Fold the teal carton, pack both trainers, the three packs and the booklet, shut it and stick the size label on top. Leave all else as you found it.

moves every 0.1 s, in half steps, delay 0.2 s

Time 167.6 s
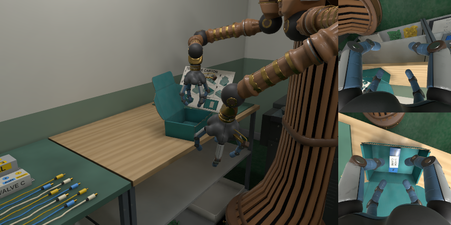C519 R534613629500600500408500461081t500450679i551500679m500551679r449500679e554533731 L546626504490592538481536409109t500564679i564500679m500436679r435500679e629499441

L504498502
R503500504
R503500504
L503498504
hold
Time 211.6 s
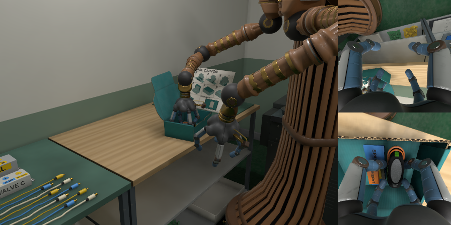C519 R520648619500600500406500467070t500456678i543501678m500546678r453499678e555557715 L546626504490592538481536409109t500564679i564500679m500436679r435500679e629499441

R504454502t500509497i487500496m501484495r512500496
R503430504t500514495i479500493m501477492r520500493e485466506
R502414501t500496501i504500501m501500501r499500501e483458507
R501406503t500491503i511500504e484458505
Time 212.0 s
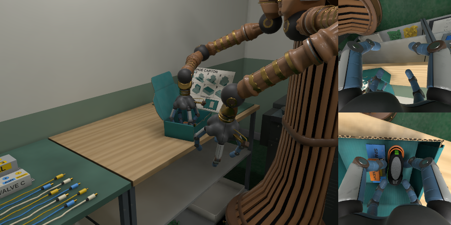C519 R520643619500600500406500467066t500459678i541500677m499545678r457500678e554555716 L546627504490592538481536409109t500564679i564500679m500436679r435500679e629499441

R504408505501498498500e484456505
R518420512501482498500t500494501i509500501m500507501r492500501e490454515
R534432521500462500500i504500500r496500500e497456526
R546442529500450500500t500493500i507500500m500507500r493500500e503460531
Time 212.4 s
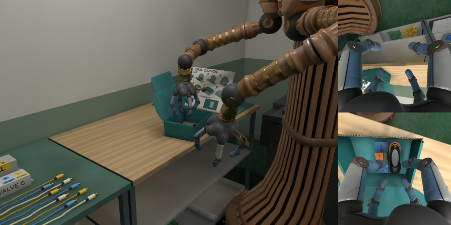C519 R520623619500600500406500466068t500456679i543500679m500543678r457500678e551546719 L546627504490592538481536409109t500564679i564500679m500436679r435500679e629499441

R549454531501448498500e505462532
R530472521501466498500e502476517
R512492507
hold
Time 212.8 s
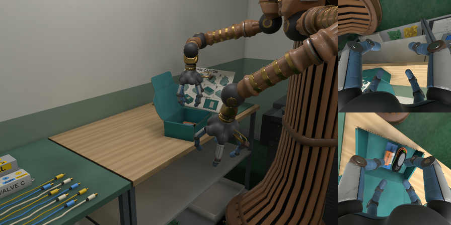C519 R529610624499600500423499437081t500449679i550500679m500550679r450500678e552536726 L546626504490592538481536409109t500564679i564500679m500436679r435500679e629499441

hold
hold
R503498504
L504496505
